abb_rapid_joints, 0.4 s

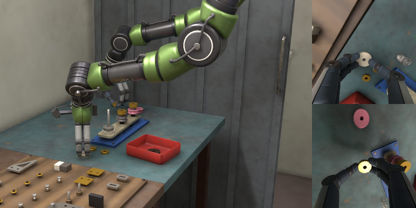R joints -9 30 45 -17 -49 -147, 648 -146 58, -16 5 -99, -95 28 17, 19, tips 0 -19 144, 12 17 144, -12 18 145. L joints 4 16 59 41 -61 102, 580 192 23, 0 0 -100, 53 -85 0, 20, tips 0 19 146, 12 -18 147, -12 -19 147. Torso joints 829. Base. Camera -99 1277 560, 37 -88 -30, -92 -39 2
T_ROB_R: MoveAbsJ [-8.8,30.0,45.3,-16.5,-48.6,-146.8], vmax, fine, tool0;
T_ROB_R: g_MoveTo 18.9;
T_ROB_R: Set_thumb [0.0,-18.7,143.7];
T_ROB_R: Set_index [11.5,17.0,144.4];
T_ROB_R: Set_middle [-11.5,17.7,145.0];
T_ROB_L: MoveAbsJ [3.9,15.9,59.5,40.6,-60.9,101.9], vmax, fine, tool0;
T_ROB_L: g_MoveTo 20.5;
T_ROB_L: Set_thumb [0.0,19.0,145.5];
T_ROB_L: Set_index [11.5,-18.2,147.1];
T_ROB_L: Set_middle [-11.5,-19.0,147.0];
Set_torso [829.1];
Set_base [0.0,0.0,0.0];

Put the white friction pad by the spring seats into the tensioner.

T_ROB_R: MoveAbsJ [-8.8,29.9,45.5,-16.5,-48.7,-146.9], vmax, fine, tool0;
T_ROB_R: g_MoveTo 4.0;
T_ROB_R: Set_thumb [0.0,8.2,130.4];
T_ROB_R: Set_index [11.5,-4.1,135.3];
T_ROB_R: Set_middle [-11.5,-5.8,134.4];
T_ROB_L: MoveAbsJ [3.7,14.5,65.3,39.0,-64.2,105.3], vmax, fine, tool0;
T_ROB_L: g_MoveTo 5.5;
T_ROB_L: Set_thumb [0.0,-12.0,127.9];
T_ROB_L: Set_index [11.5,6.8,135.3];
T_ROB_L: Set_middle [-11.5,6.0,135.2];
Set_base [0.1,0.0,0.0];
